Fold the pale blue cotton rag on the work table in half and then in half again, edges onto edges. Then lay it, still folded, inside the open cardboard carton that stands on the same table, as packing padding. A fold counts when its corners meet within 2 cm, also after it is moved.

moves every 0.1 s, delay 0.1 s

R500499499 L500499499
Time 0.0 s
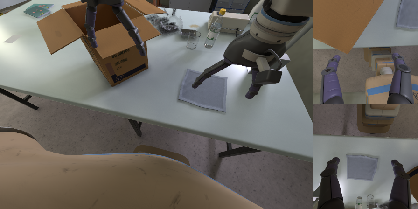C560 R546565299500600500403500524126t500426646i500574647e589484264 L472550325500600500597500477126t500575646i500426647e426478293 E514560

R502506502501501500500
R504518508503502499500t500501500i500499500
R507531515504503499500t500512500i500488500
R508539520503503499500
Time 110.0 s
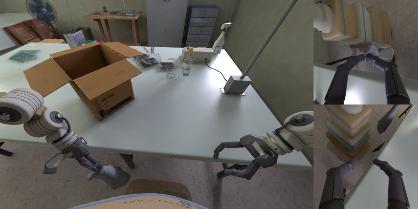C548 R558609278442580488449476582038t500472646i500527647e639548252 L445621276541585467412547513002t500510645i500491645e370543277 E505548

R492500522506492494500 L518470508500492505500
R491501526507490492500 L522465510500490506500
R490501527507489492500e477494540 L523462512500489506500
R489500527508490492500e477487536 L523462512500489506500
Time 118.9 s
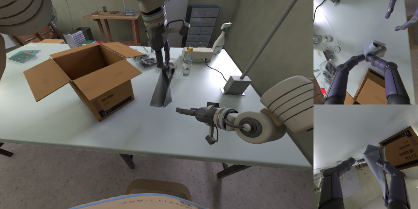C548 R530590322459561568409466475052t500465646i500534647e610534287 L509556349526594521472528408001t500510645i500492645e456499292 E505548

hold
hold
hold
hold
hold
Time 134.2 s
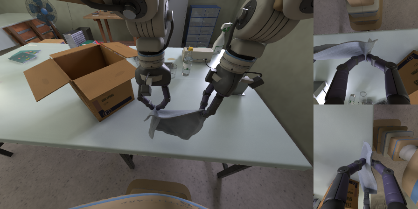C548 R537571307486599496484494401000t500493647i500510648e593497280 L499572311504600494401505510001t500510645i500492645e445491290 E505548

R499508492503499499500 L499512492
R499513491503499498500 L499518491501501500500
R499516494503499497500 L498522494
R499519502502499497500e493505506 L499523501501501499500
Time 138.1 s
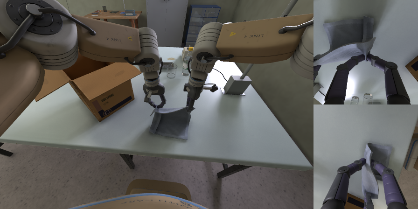C548 R537603337500600503485503401000t500493647i500510648e571515294 L499605339509600501405509529001t500510645i500492645e452515302 E505548

R491482477498500504500 L492482476497516505500
R492482478498501504500 L492482475498516505500
R492482478499501503500 L492482475498515505500
R491481478499501503500 L492481475499515506500
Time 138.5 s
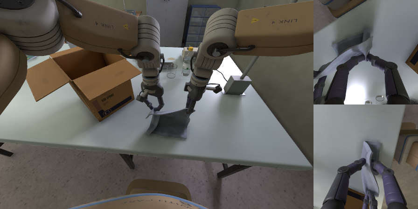C548 R534596328495600501484501401000t500493647i500510648e577510292 L496597330502600497413504550001t500510645i500492645e451507299 E505548

R491481478498501504500 L492481475499515506500
R492481478498501504500e509490494 L492482475499516506500
R492482479499501503500e508489493 L492482476499516505500
R491482478499500503500 L492482475500515506500
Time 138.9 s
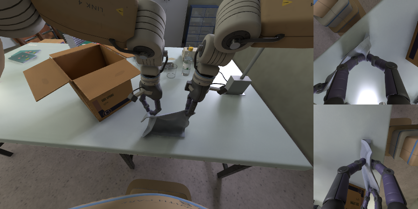C548 R530588320490599500483498401000t500493647i500510648e582506289 L493590320494600497427497568001t500510645i500492645e451499294 E505548

R490481478499500504500 L491481474500515506500e504480483
R491481478499501504500 L492481474500515506500e503480481
R491481478499501504500 L492482475500515505500
R491482478498501503500 L492482475501515505500
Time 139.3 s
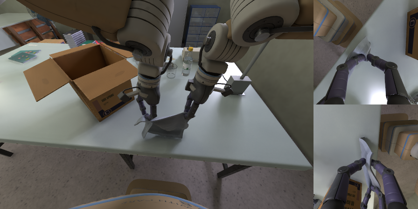C548 R527581311484599500482497402000t500493647i500510648e586503287 L490583310485599500443492582001t500510645i500492645e452491287 E505548

R492482479498501503500 L492483477501514505500
R493485483499500503500 L493485480501512504500
R495490488499500502500 L495490486501508503500
R497495494 L497495493500504502500
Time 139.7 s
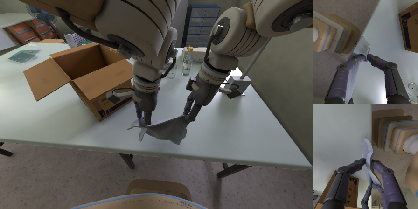C548 R524575305481598498482494402000t500493647i500510648e588501285 L487577303480598505458487590001t500510645i500492645e451485281 E505548

hold
hold
hold
hold
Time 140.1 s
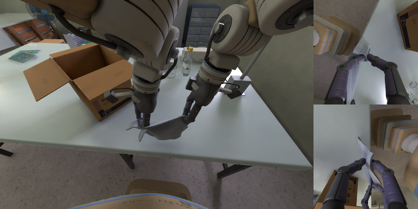C548 R524575304481598498482494402000t500493647i500510648e588501285 L487577302479598505459487590001t500510645i500492645e452485280 E505548

hold
L499499498
hold
hold
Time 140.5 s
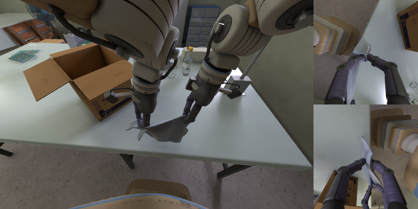C548 R524575304481598498482494402000t500493647i500510648e588501285 L487577302479598505459487590001t500510645i500492645e452485280 E505548

hold
hold
hold
hold
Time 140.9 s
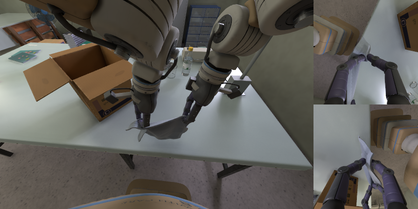C548 R524575304481598498482494402000t500493647i500510648e588501285 L487577302479598505459487590001t500510645i500492645e452485280 E505548

hold
hold
hold
hold
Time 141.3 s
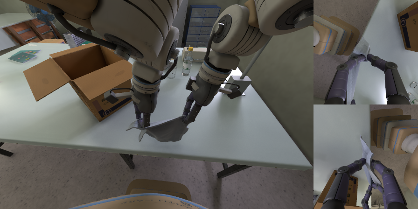C548 R524575304481598498482494402000t500493647i500510648e588501285 L487577302479598505459487590001t500510645i500492645e452485280 E505548

hold
hold
hold
hold
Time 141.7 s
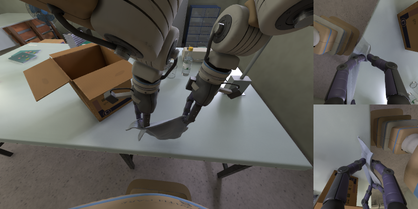C548 R524575304481598498482494402000t500493647i500510648e588501285 L487577302479598505459487590001t500510645i500492645e452485280 E505548

hold
hold
hold
hold
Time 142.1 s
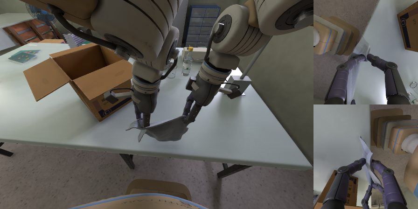C548 R524575304481598498482494402000t500493647i500510648e588501285 L487577302479598505459487590001t500510645i500492645e452485280 E505548

hold
hold
hold
hold
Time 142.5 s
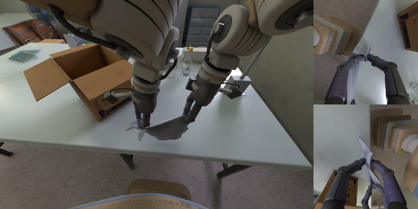C548 R524575304481598498482494402000t500493647i500510648e588501285 L487577302479598505459487590001t500510645i500492645e452485280 E505548

hold
hold
hold
hold
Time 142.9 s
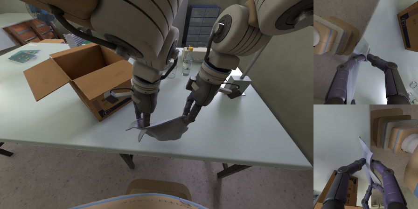C548 R524575304481598498482494402000t500493647i500510648e588501285 L487577302479598505459487590001t500510645i500492645e452485280 E505548

hold
hold
hold
hold
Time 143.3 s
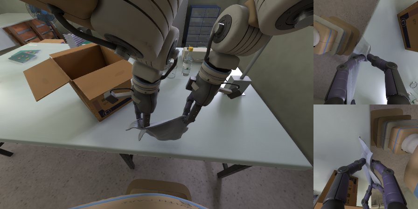C548 R524575304481598498482494402000t500493647i500510648e588501285 L487577302479598505459487590001t500510645i500492645e452485280 E505548

hold
hold
hold
hold
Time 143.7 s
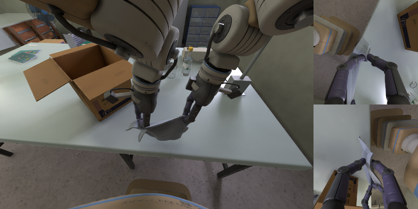C548 R524575304481598498482494402000t500493647i500510648e588501285 L487577302479598505459487590001t500510645i500492645e452485280 E505548

hold
hold
hold
hold
hold
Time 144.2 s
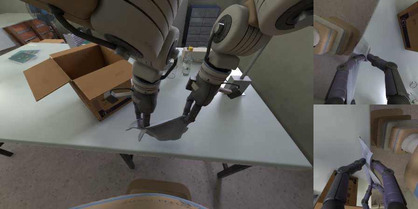C548 R524575304481598498482494402000t500493647i500510648e588501285 L487577302479598505459487590001t500510645i500492645e452485280 E505548

R499494499 L499499499498495500500
R497489498501500501500 L500499500497490499500
R496484498501500502500 L500499500495486499500
R496482499 L499499500494484499500
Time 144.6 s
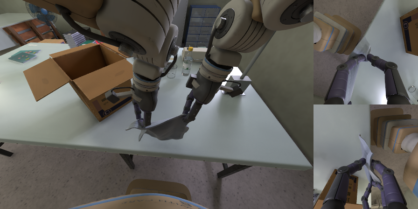C548 R523572304479598498482494402000t500493647i500510648e588499284 L487577302480598498449491585001t500510645i500492645e451487282 E505548

R495481499501500502500 L499499501493483498500
R494482499 L499499501494483498500
R495481498501500502500 L499499500494483497500
R495482498 L499500500494483497500
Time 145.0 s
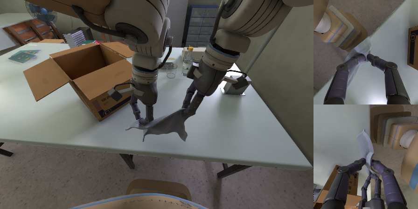C548 R521564304477597499482495402000t500493647i500510648e587496282 L487577302485598485429500571001t500510645i500492645e448490287 E505548

R496483499500500502500 L499500500495484497500
R497487499 L499499500496488498500
R498492499 L499499499498493498500
L499499499
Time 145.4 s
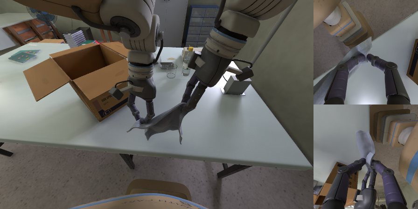C548 R520559304475597499482495402000t500493647i500510648e587494280 L487577302492597477418507557001t500510645i500492645e444493291 E505548

L499499499500500500500
L500499499
hold
hold
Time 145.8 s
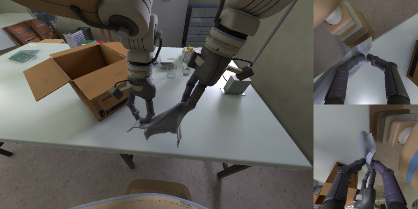C548 R520559304475597499482495402000t500493647i500510648e587494280 L487577303492597476418507557001t500510645i500492645e444493291 E505548

hold
hold
R499498499
hold
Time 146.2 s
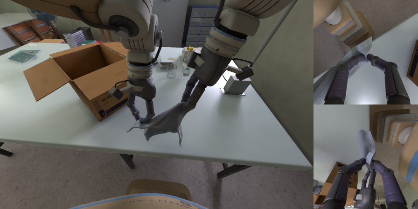C548 R520559304475597499482495402000t500493647i500510648e587494280 L487577303492597476418507557001t500510645i500492645e444493291 E505548

hold
hold
hold
hold
hold
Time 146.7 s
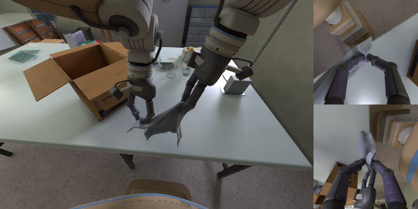C548 R520559304475597499482495402000t500493647i500510648e587494280 L487577303492597476418507557001t500510645i500492645e444493291 E505548

hold
hold
hold
hold
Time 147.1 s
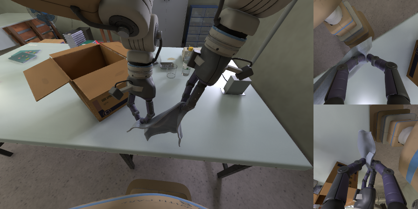C548 R520559304475597499482495402000t500493647i500510648e587494280 L487577303492597476418507557001t500510645i500492645e444493291 E505548

hold
hold
hold
hold
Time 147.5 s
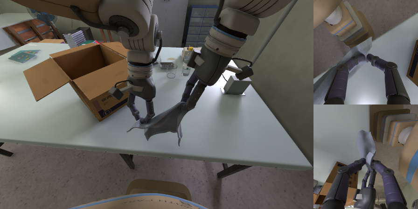C548 R520559304475597499482495402000t500493647i500510648e587494280 L487577303492597476418507557001t500510645i500492645e444493291 E505548

hold
hold
hold
hold
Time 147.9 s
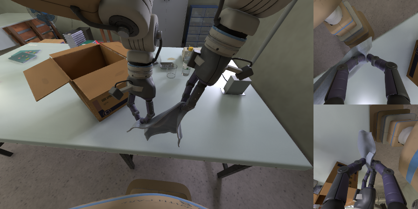C548 R520559304475597499482495402000t500493647i500510648e587494280 L487577303492597476418507557001t500510645i500492645e444493291 E505548

hold
hold
hold
R498499500 Lt500490496i500514494
R496499501 Lt500497498i500505497
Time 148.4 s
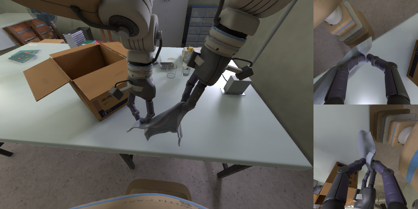C548 R520559304475597499482495402000t500493647i500510648e586494280 L487577303492597476418507557001t500510645i500492645e444493291 E505548

R496499501 Lt500512501i500488501
R498498499501500500500 Lt500516501i500483501
Lt500517501i500481502
Lt500508500i500489501
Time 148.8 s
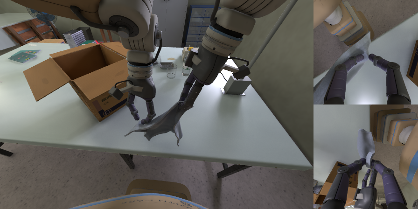C548 R519559305475597500482495402000t500493647i500510648e586494280 L487577303492597476418507557024t500522646i500481646e444493291 E505548

Lt500502500i500496500
R499499499 Lt500505500i500494500
Li500494500
Lt500505500
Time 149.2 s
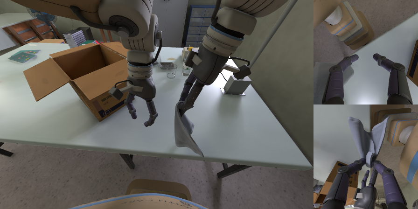C548 R518559305475597500482495402000t500493647i500510648e585494280 L487577303492597476418507557040t500529646i500472647e444493291 E505548

hold
R501499500
R504498505500499498500e496493495 L499497498503499498500
R507496512501498497500e492488492 L498494498505498495500
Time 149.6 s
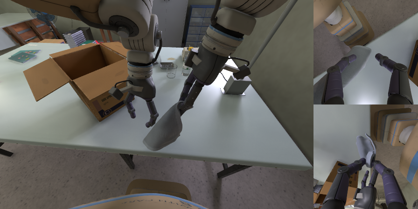C548 R519559305475597500482495402000t500493647i500510648e585493280 L487577303492597477418507557047t500532646i500468647e443493291 E505548

R510493518502498496500e488488492 L498491498508498492500
R512493521503497495500 L498491497510498490500e469494497
R514493523503497494500 L500492498511497489500
R514493523503497494500 L503494499512496488500
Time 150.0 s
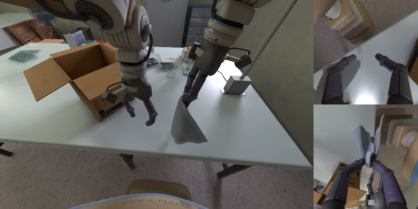C548 R524557313481598502485499401000t500493647i500510648e580488276 L487575302504599489417510555047t500532646i500468647e430490290 E505548

R513493522503497495500 L506498501513496488500
R511493520503498495500 L509502502513496488500
R510494517502498495500 L513505503514495487500
R509495516502498496500 L515507504514495487500
